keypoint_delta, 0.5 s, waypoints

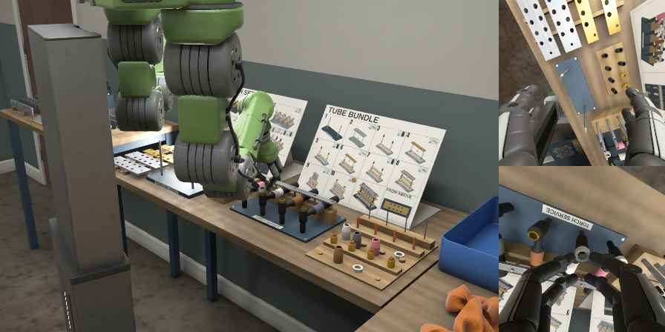R 44 569 1365, 11 96 27, -93 0 37, 19, tips 18 -17 146, 18 19 147, -18 11 145, -18 -14 145. L -257 460 1661, 0 100 0, 92 0 40, 126, tips 18 74 147, 18 -74 147, -18 -74 147, -18 74 147. Base. Camera 1529, 0 35 93, 100 0 0

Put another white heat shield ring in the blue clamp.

R501511500486500505513500494t500504499i500496498m500500500r500500500 L500500500 B500500500
